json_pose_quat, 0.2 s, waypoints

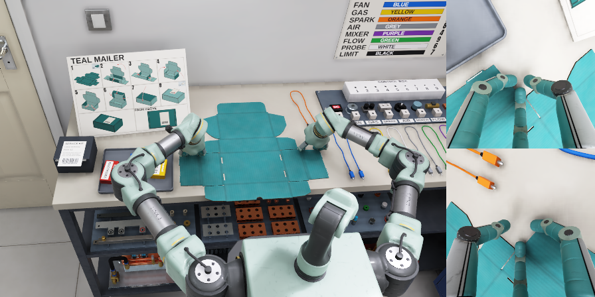R 678 -215 840, 44 0 -90, -90 -1 -44, 36, tips 0 -26 147, 22 12 146, -23 12 146. L 670 225 839, 43 0 -90, 90 1 43, 13, tips 0 14 146, 12 -8 147, -13 -8 147. Base. Camera -388 264 1977, 68 -10 -73, -10 -99 4
{"right": {"position": [0.678, -0.215, 0.840], "rotation": [0.159, -0.693, 0.686, -0.157], "gripper": 0.036, "thumb": [0.000, -0.026, 0.147], "index": [0.022, 0.012, 0.146], "middle": [-0.023, 0.012, 0.146]}, "left": {"position": [0.670, 0.225, 0.839], "rotation": [0.156, 0.688, 0.692, 0.156], "gripper": 0.013, "thumb": [0.000, 0.014, 0.146], "index": [0.012, -0.008, 0.147], "middle": [-0.013, -0.008, 0.147]}, "base": [0.000, 0.000, 0.000]}

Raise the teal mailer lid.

{"right": {"position": [0.657, -0.215, 0.837], "rotation": [0.156, -0.693, 0.686, -0.154], "gripper": 0.039, "thumb": [0.000, -0.027, 0.147], "index": [0.023, 0.016, 0.147], "middle": [-0.024, 0.015, 0.147]}, "left": {"position": [0.649, 0.225, 0.836], "rotation": [0.152, 0.687, 0.694, 0.153], "gripper": 0.017, "index": [0.013, -0.010, 0.148], "middle": [-0.014, -0.011, 0.148]}}
